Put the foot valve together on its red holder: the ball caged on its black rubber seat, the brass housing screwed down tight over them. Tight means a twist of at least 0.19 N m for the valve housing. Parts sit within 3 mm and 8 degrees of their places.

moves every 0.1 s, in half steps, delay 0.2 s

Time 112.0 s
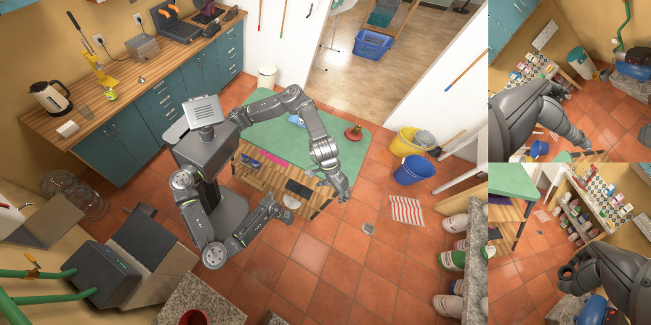C559 R552753320500600500599500487015t513520604i514558605m505538552r491536547l482535543e472703272 L578674321500600500426500567080t513510603i518411604m503410605r489410602l476412586e551644411

B431499501
B434500501
B438500500
B442500500
B448500500
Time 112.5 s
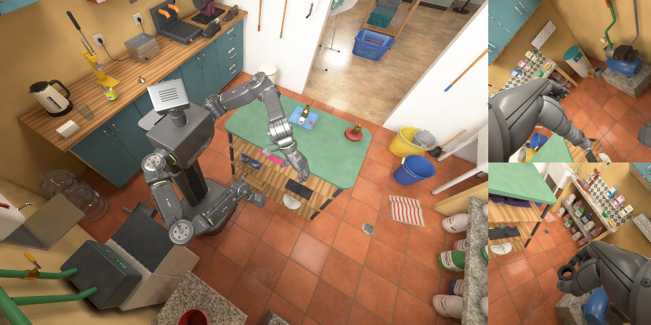C559 R517753342500600500599499487015t514520604i514558605m505538552r491536547l482535543e435703296 L544674343500600500426500567080t513510603i518411604m503410605r489410602l476412586e514644434

B453500500
B460500500
B466500501
B473500500
B481500500
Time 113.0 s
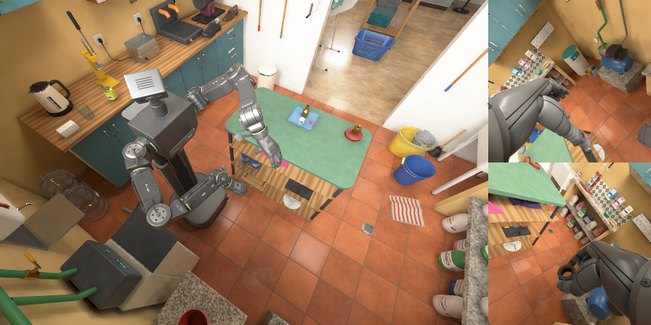C559 R496753356500600500599499487015t514520604i514558605m505538552r491536547l482535543e415703309 L522674356500600500426500567080t513510603i518411604m503410605r489410602l476412586e494644447

B489500500
B495499499
B495499493
B491499483
B485499471
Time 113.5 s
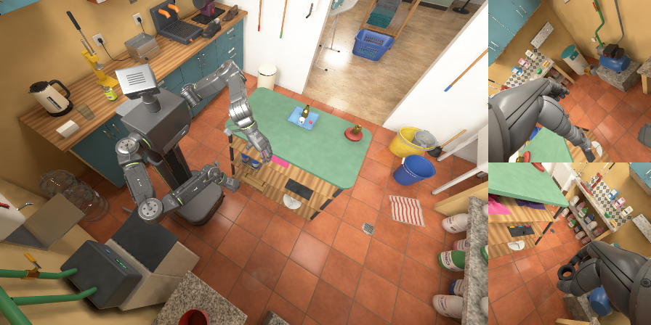C559 R490753359500600499599500487015t514520604i514558605m505538552r491536547l482535543e410703312 L516674360500600500426500567080t513510603i518411604m503410605r489410602l476412586e489644450

B479498460
B474498450
B469498441
B465498433
B462497427
